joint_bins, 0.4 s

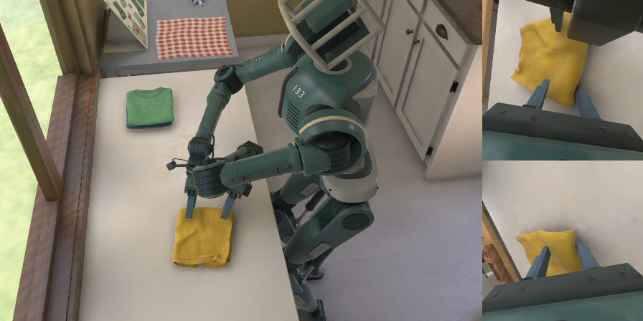R joints 60 10 -89 85 -122 48 82, 436 139 792, 16 55 -82, -2 -83 -56, 50. L joints 80 12 -127 119 54 -102 110, 326 144 793, 39 51 -76, -3 -82 -57, 51. Torso joints 388. Base. Camera 273 1126 2053, 0 -69 -72, -100 0 0

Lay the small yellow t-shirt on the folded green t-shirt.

128 128 128 127 129 128 127 96 127 127 128 126 127 129 128 98 128 128 128 128
